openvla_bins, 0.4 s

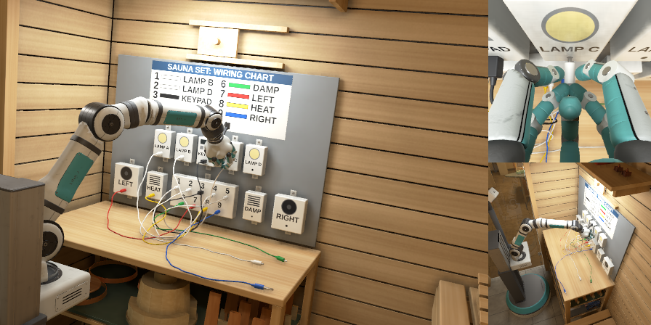R -77 12 1839, 16 65 74, 26 70 -66, 18, tips 0 -24 147, 24 -8 147, 4 5 145, 13 -17 93, -6 -3 145. Base. Camera 609, 11 -98 -17

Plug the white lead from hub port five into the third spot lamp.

129 123 130 134 129 125 28 128 128 128 128 128 128 128 128 128 128 128 128 128 128 128 128 128 128
